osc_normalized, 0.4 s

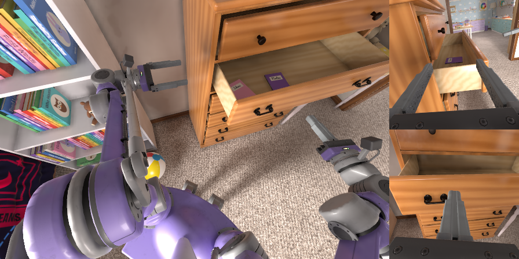R 408 -197 402, 80 55 -25, 56 -83 -3, 0. L 350 260 450, 70 -71 -7, -72 -70 -4, 80. Camera 13 29 832, 39 20 -90, 47 -89 0

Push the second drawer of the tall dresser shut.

[0.175, 0.053, -0.175, -0.362, -0.039, 0.242, 1.00, 0.000, 0.000, 0.000, 0.000, 0.000, 0.000, -1.00]
